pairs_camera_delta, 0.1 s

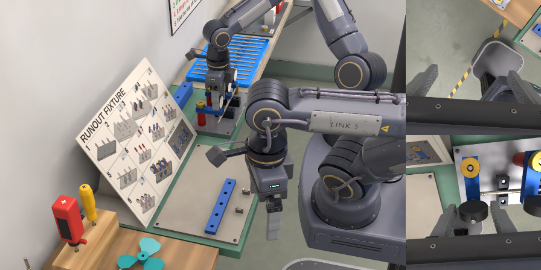R 49 -105 1582, 4 81 59, 31 -57 76, 53. L 110 135 929, 4 80 59, -15 -58 80, 110. Base. Camera 1775, -4 -80 -59

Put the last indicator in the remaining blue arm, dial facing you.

R: position x=-1 y=-12 z=-8 | L: position x=+0 y=+0 z=+0 | base forward=+0 left=+0 turn_left=+0.0
